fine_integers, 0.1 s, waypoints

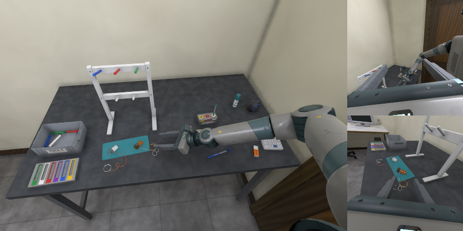R 601 -32 875, 41 76 -50, 87 -49 -3, 61. L 355 305 1393, 38 -92 -7, -92 -38 11, 128. Camera 132 -13 1598, 65 -12 -75, -18 -98 0
60101,-3205,87500,-20264,-11671,-11525,6110,35531,30453,139303,15847,-9380,13687,12800

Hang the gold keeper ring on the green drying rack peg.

60334,-3032,85900,-20437,-12286,-11249,6110,35510,30425,139309,15837,-9393,13697,12800
